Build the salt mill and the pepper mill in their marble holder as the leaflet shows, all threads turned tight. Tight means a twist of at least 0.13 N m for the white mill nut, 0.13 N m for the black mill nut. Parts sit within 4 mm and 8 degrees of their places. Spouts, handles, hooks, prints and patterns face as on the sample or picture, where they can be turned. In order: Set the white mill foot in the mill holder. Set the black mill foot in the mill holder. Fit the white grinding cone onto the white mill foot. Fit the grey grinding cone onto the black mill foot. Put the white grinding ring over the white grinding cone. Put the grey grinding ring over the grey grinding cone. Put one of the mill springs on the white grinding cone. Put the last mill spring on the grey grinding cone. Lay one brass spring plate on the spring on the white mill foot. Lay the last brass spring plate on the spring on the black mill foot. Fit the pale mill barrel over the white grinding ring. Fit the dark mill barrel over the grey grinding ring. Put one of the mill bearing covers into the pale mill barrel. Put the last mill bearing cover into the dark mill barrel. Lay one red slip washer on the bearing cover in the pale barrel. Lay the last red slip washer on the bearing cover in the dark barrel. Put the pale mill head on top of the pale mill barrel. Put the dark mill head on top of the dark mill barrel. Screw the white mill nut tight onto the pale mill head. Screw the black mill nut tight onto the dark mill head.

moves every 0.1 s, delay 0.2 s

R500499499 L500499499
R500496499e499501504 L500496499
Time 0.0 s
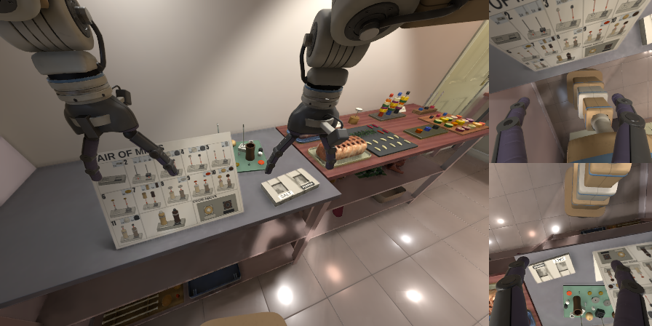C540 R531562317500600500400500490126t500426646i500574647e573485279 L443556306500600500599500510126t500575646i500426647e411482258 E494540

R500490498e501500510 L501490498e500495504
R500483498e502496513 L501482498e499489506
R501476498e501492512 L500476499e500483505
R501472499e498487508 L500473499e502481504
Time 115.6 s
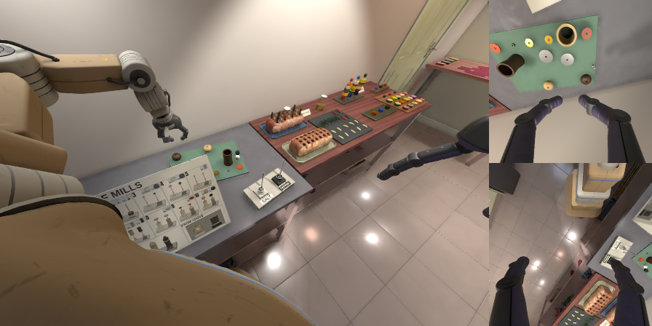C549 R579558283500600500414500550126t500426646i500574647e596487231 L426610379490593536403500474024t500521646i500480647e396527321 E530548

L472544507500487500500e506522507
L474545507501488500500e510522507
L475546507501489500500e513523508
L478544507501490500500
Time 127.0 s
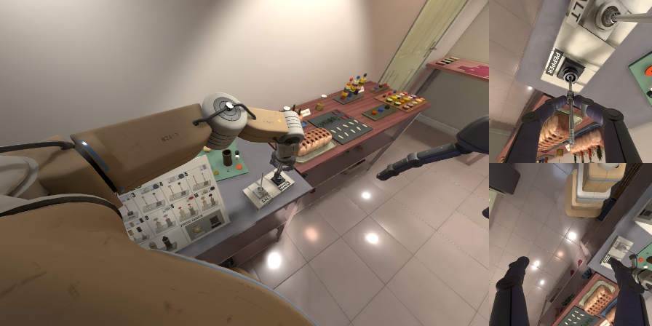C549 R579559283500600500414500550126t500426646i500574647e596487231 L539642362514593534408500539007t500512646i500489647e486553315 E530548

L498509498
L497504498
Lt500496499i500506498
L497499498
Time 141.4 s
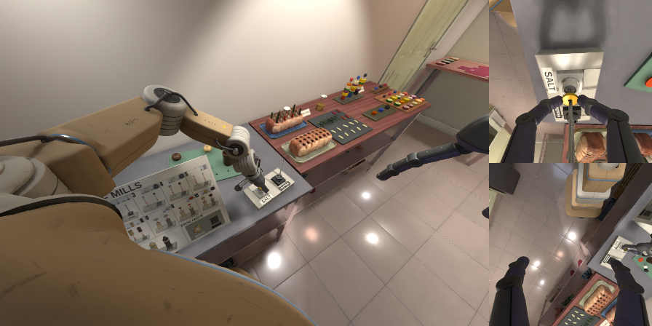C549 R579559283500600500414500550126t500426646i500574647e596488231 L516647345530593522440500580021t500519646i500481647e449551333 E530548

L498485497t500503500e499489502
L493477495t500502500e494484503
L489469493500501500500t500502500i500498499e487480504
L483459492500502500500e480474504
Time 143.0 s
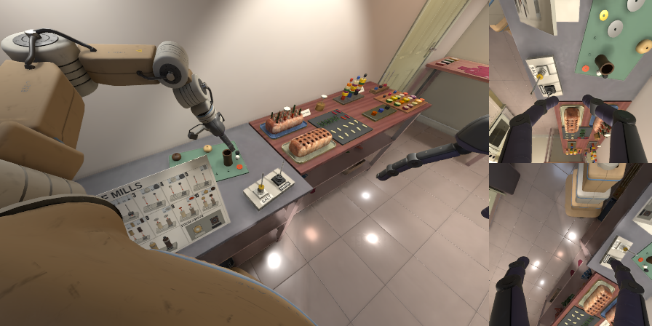C549 R579559283500600500414500550126t500426646i500574647e596488231 L481600362532593519447501585037t500527646i500473646e410525328 E530548

L450489507500502501500e474503484
L455508504500502501500
L464528502500502501500
L474543500500502501500
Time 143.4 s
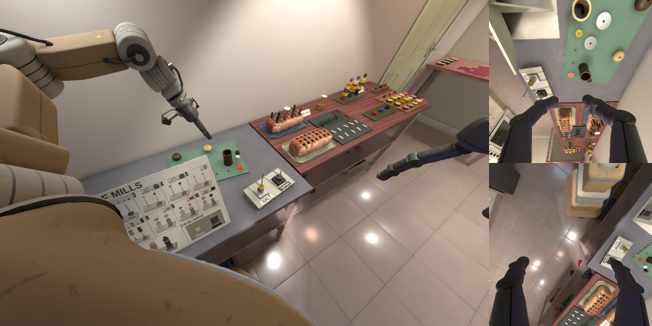C549 R579559283500600500414500550126t500426646i500574647e596488231 L460594370533593518450501587037t500527646i500473646e397525321 E530548

L484549499501502500500
L491552498
L495550499501501500500
L498544498
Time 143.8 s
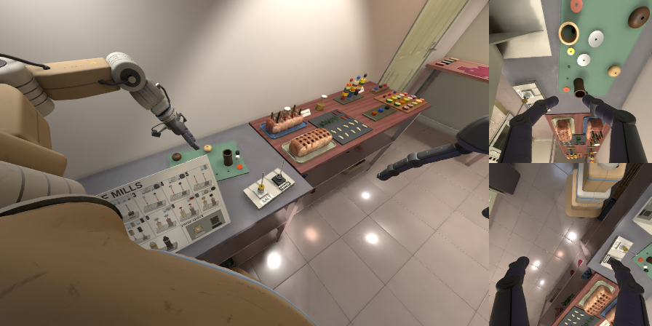C549 R580559283500600500414500550126t500426646i500574647e597488231 L447614371533593516453501588037t500527646i500473646e391534318 E530548

L500535498501501500500
L500523498
L500513498
L501505498e505498504
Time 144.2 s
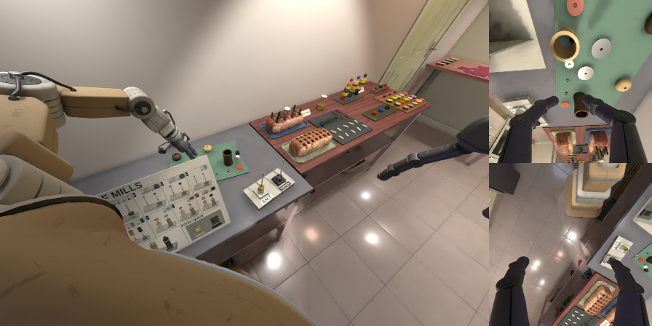C549 R579559283500600500414500550126t500426646i500574647e597488231 L446631371533593516455501589037t500527646i500473646e394538320 E530548

Le504499503
hold
hold
L500498498
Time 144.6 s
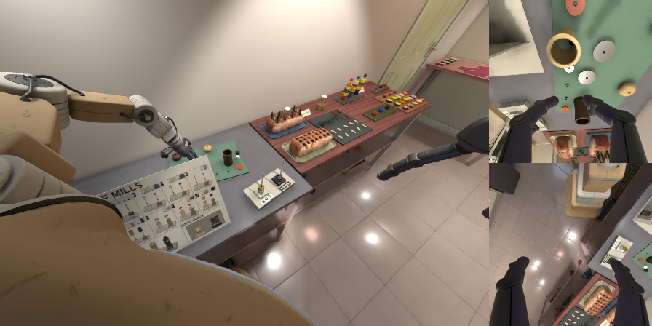C549 R579559283500600500414500550126t500426646i500574647e597488231 L446635371533593517455500589037t500527646i500473646e395539321 E530548

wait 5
L501498498
L502498498
hold
hold
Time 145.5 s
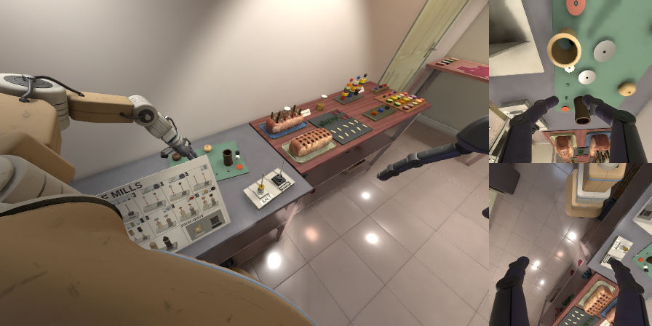C549 R579559283500600500414500550126t500426646i500574647e597488231 L446635370533593517455500589037t500527646i500473646e395539321 E530548

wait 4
L500502498
L500509498
L500517498
L500525498
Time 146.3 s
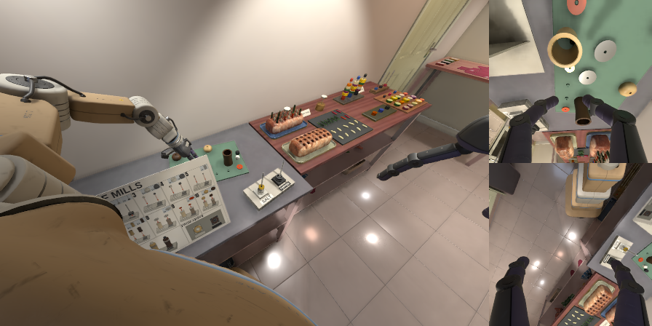C549 R579559283500600500414500550126t500426646i500574647e597488231 L446637370534593517455500589037t500527646i500473646e395540321 E530548

L501534498
L501539498
L500534498
L500527498
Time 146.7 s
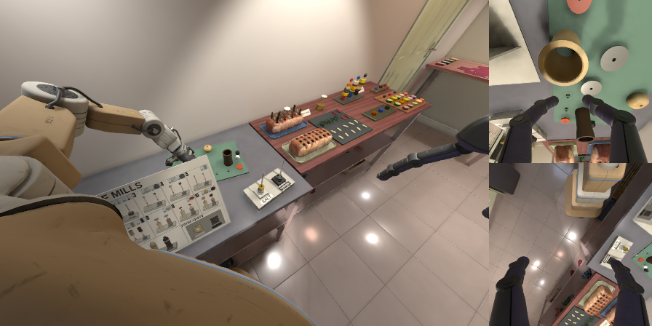C549 R579559283500600500414500550126t500426646i500574647e597488231 L447651370533593516455501589037t500527646i500473646e401547324 E530548

L500517498
L500510498t500495500i500505500
L500504498
L501501499t500495500
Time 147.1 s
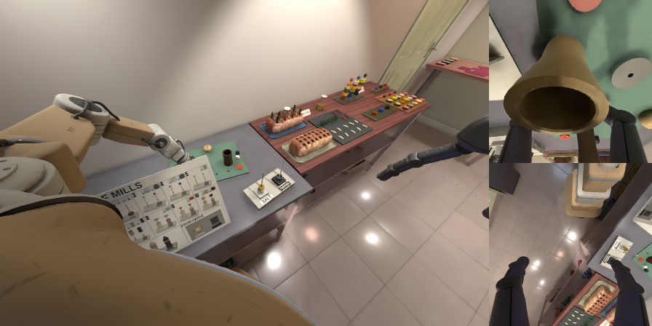C549 R579559283500600500414500550126t500426646i500574647e597488231 L446660370533593516455501589035t500526646i500474646e404553325 E530548

Lt500495500i500505500
L500499498t500495500i500505500
L500499498t500495500i500505500
L500499498t500499499i500502499
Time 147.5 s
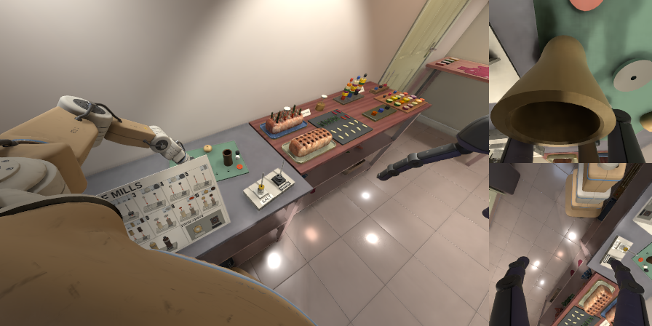C549 R579559283500600500414500550126t500426646i500574647e597488231 L446661370533593517455500589024t500520646i500480647e405553325 E530548

Lt500496498i500507497
Lt500493497i500512496
L501499499t500491497i500512496
Li500512496
L500497499
L500492498
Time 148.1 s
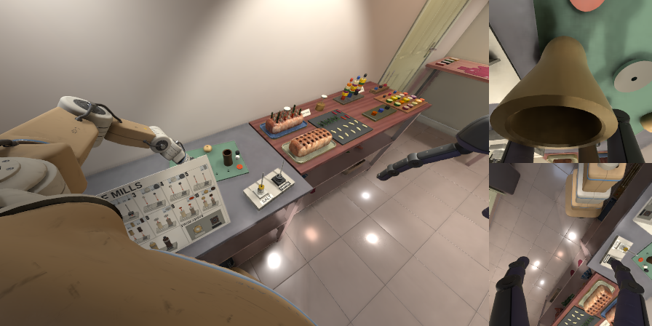C549 R579559283500600500414500550126t500426646i500574647e596488231 L446662370533593517455500589021t500519645i500481646e405553325 E530548

L500484498t500495499i500508498
L500474498501501500500t500497499i500504499
L501465499501502500500
L502455499500503500500i500505499
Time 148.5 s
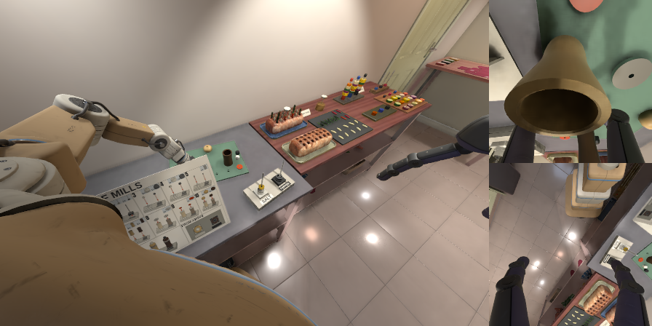C549 R579559283500600500414500550126t500426646i500574647e596488231 L446659370533593517455500589020t500518646i500481646e403551325 E530548

L502448499499503500500t500495499i500507498
L503445498500503500500t500495498i500509497
L505443498500504500500t500494498i500510497
L507445498499504500500t500493497i500511496
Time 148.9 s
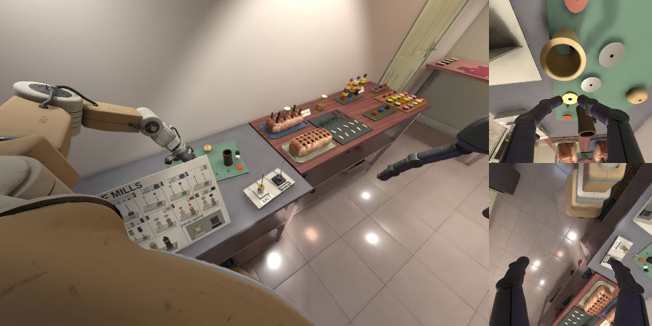C549 R579559283500600500414500550126t500426646i500574647e597488231 L447641370534593516458500591021t500519646i500481646e396543322 E530548

L510446498499504500500t500492498i500512496
L515446498499504500500
L520448497500504500500i500512496e510480506
L529455496500504500500t500492497i500513496
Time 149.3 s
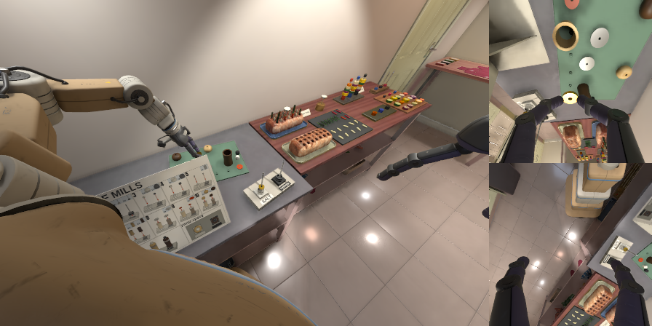C549 R579559283500600500414500550126t500426646i500574647e597488231 L450615370535592514464500593020t500518646i500482646e393534319 E530548

L538464495499504501500
L546483494499505501500t500495498i500507498
L552499495500505500500t500501503i500497504
L543506495i500497504
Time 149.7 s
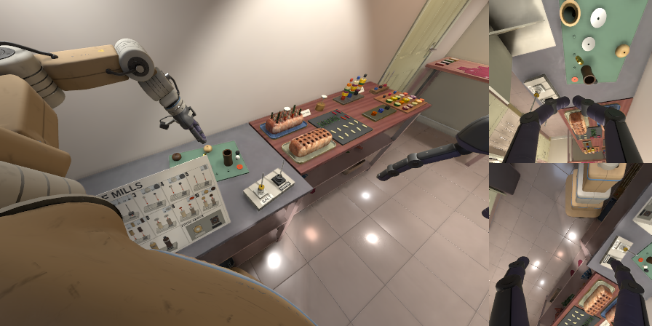C549 R579559283500600500414500550126t500426646i500574647e597488231 L464599369536593512469500595000t500510643i500493643e402526325 E530548

L521503496500501499500t500500502i500498503
Lt500496501i500503501
Lt500495500i500504500
Lt500495500i500505500
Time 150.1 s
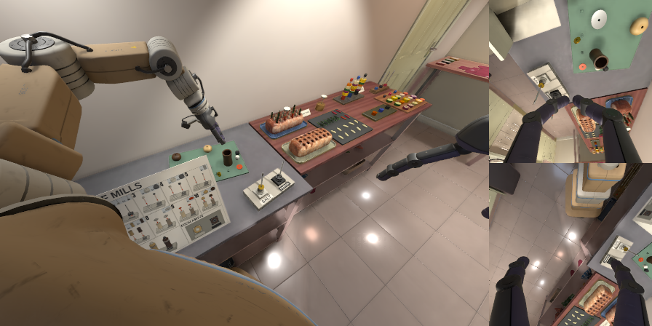C549 R579559283500600500414500550126t500426646i500574647e596488231 L477601367536593510473500596004t500511646i500491646e408526328 E530548

Lt500497499i500504499
Lt500496498i500507497
Lt500496498
hold
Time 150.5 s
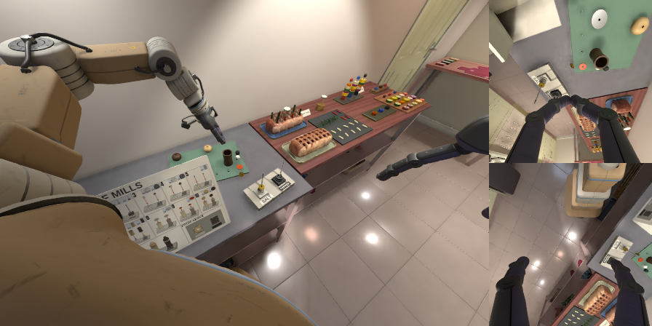C549 R579559283500600500414500550126t500426646i500574647e597488231 L478601367537592510473500596000t500507646i500493647e409527328 E530548

Li500506498
hold
hold
Li500505498
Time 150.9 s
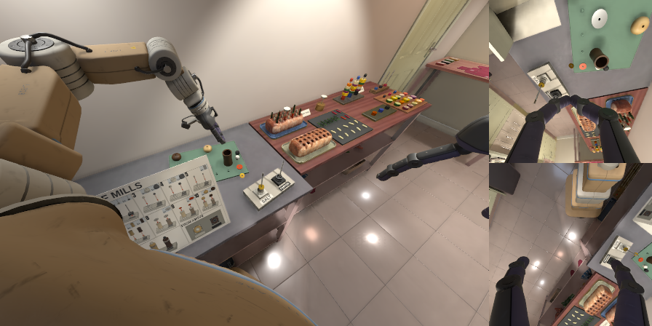C549 R579559283500600500414500550126t500426646i500574647e596488231 L477601367537592510473500596000t500507646i500494647e408527328 E530548

hold
Lt500497498
hold
Lt500500499i500501498
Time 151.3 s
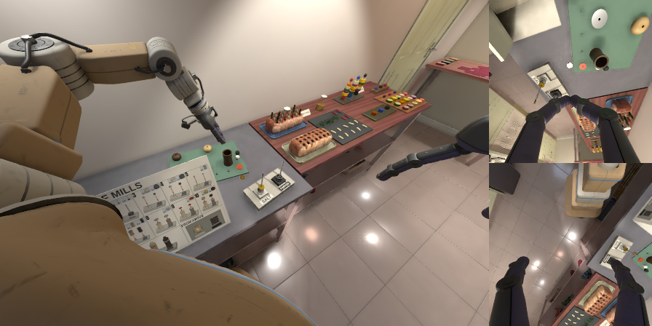C549 R579559283500600500414500550126t500426646i500574647e596488231 L478601367537592510473500596000t500507646i500494647e408527328 E530548

Lt500503500i500497500
Lt500505500i500494500
hold
Lt500502500i500497500
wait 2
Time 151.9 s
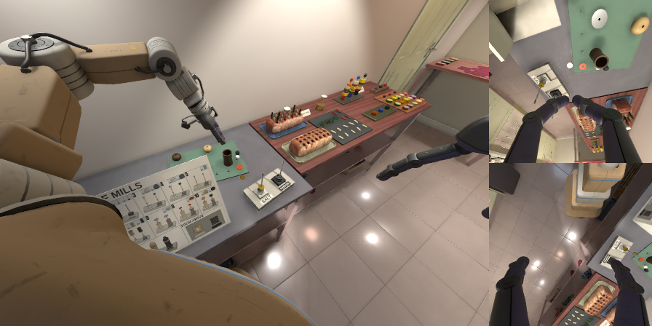C549 R579559283500600500414500550126t500426646i500574647e596488231 L477601367537592510473500596006t500512646i500489647e408527328 E530548

Lt500499500i500501500
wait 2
L503493498500498500500t500501500i500499500
L506488499500495500500
L511484499500492500500
L516485498500489500500t500502500i500498500
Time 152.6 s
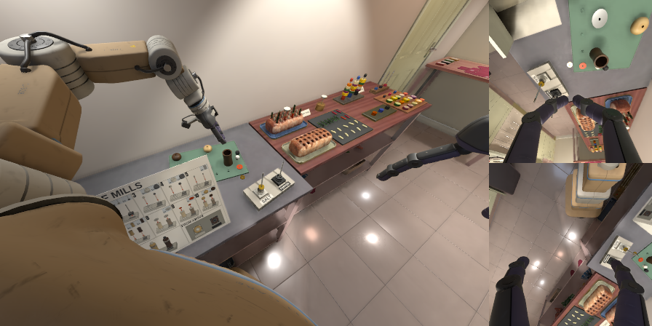C549 R579559283500600500414500550126t500426646i500574647e597488231 L479598367536592511470500595007t500512646i500489647e409526328 E530548

L522495495500486500500
L525508492500484500500t500504500i500496500
R500499498 L523517491500483500500
L520521491501483500500t500505500i500494500
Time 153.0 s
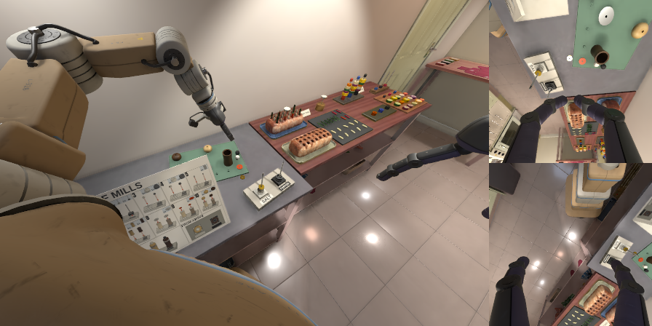C549 R579559283500600500414500550126t500426646i500574647e596488231 L487597366533593518451500587011t500514646i500487647e416525331 E530548

L516523493501483500500i500496500
L514526494500482500500t500505500i500494500
L509527497500482500500i500496500
L505527499500483500500
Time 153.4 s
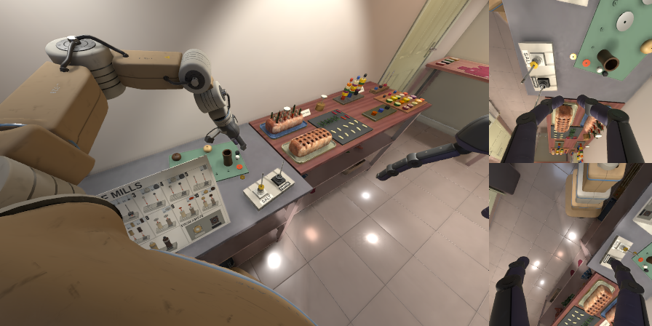C549 R579559283500600500414500550126t500426646i500574647e596488231 L494608364527593526430500572022t500520646i500481647e425529334 E530548

L503528501500483500500e522513504
L503527502501483500500
L502527502501482500500
L501528502500482500500
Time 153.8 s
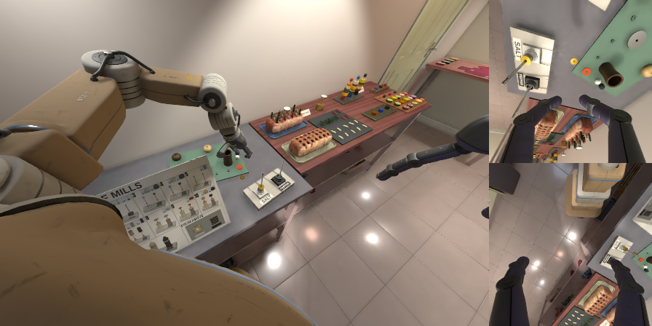C549 R579559283500600500414500550126t500426646i500574647e596488231 L496620365519593532414500552027t500522646i500479647e433535335 E530548

L501529502500482500500
L501529502501483500500
L501528503501483500500
L500529503500483500500
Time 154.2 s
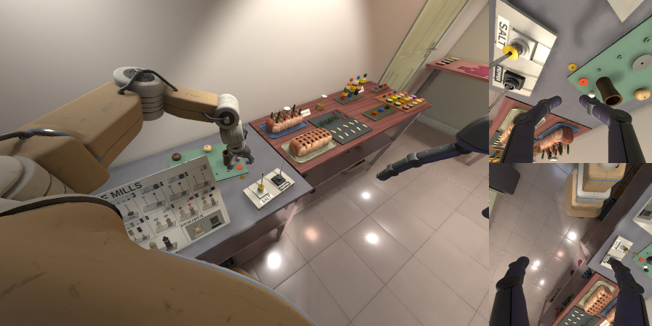C549 R579559283500600500414500550126t500426646i500574647e596488231 L496634367510593536404500527027t500522646i500478647e442544335 E530548

L500531503500483500500
L500531504501483500500
L500529504501485500500
L500523502501489499500
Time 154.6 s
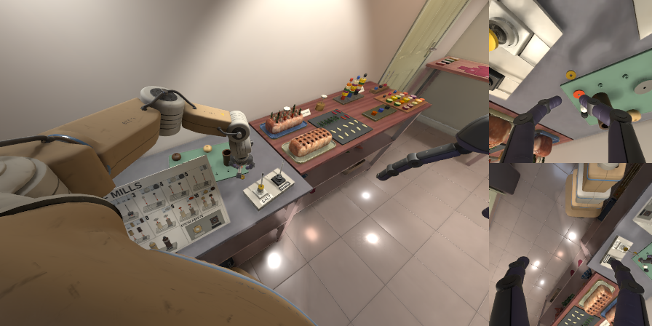C549 R579559283500600500414500550126t500426646i500574647e596488231 L496648369500593537400499501027t500522646i500478647e451554332 E530548

L500516501500492499500
L500509500500495500500
L499503499
hold
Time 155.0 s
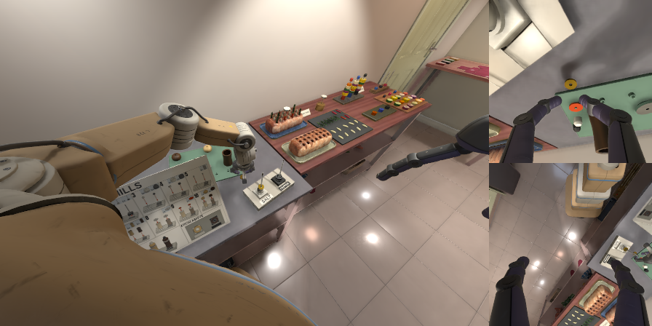C549 R579559283500600500414500550126t500426646i500574647e596488231 L496656371496593537401500489027t500522646i500478647e456559330 E530548

L499498499
hold
hold
hold
hold
L499498499
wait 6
L499502499
L499506499500500499500
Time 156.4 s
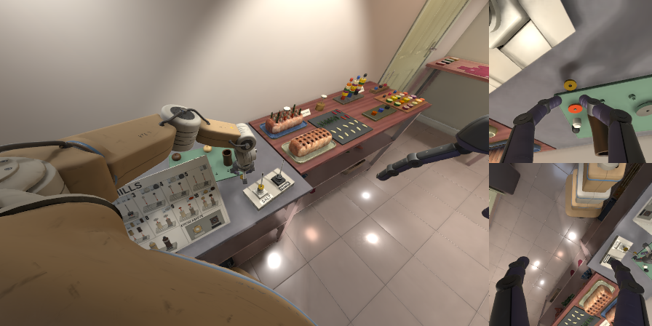C549 R579559283500600500414500550126t500426646i500574647e596488231 L496656371495593537401500488027t500522646i500478647e457560329 E530548

L499510498
L499512498
L500510499
L500507498t500496500i500505500
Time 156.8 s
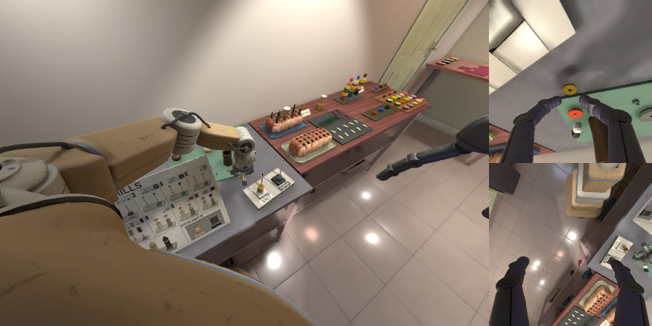C549 R579559283500600500414500550126t500426646i500574647e596488231 L496661371496593537401500488027t500522646i500478647e458563328 E530548

L500503498
L499501499t500496500i500505500
Lt500496500i500505500
L499499498t500496500i500505500
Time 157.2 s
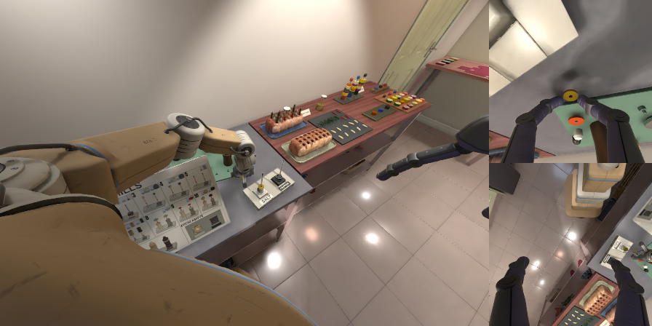C549 R579559283500600500414500550126t500426646i500574647e596488231 L496663371496593537401500488019t500518646i500483647e458565327 E530548

L499499498t500496500i500505500
L499499498t500496500i500505500
Lt500496500i500505500
Lt500496500i500505500
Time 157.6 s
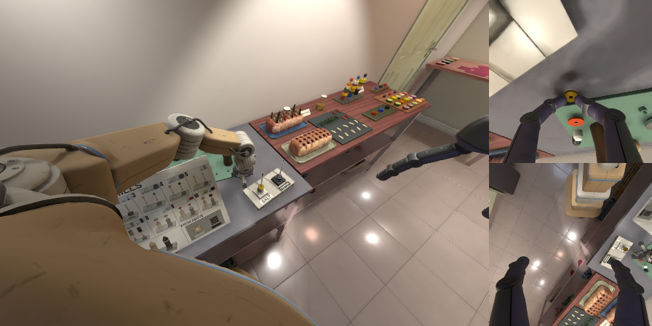C549 R579559283500600500414500550126t500426646i500574647e596488231 L496664371496593537401500488008t500513646i500488647e458565327 E530548

Lt500498499i500504498
Lt500495497i500509495
Lt500494497i500510495
hold
Lt500496499i500506498
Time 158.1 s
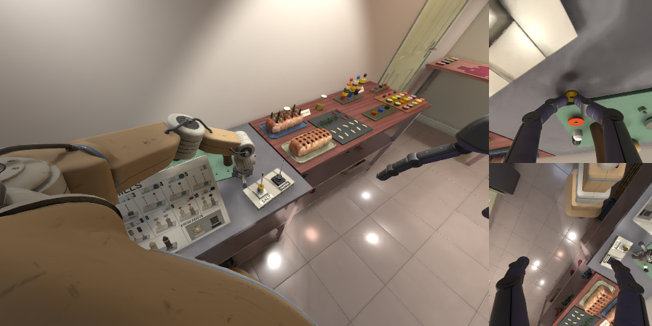C549 R579559283500600500414500550126t500426646i500574647e596488231 L496664371496593537401500488008t500513646i500489647e458565327 E530548

L499492499t500497499i500505498e504494502
L500484498
L505475498501502501500
L511468496501505501500
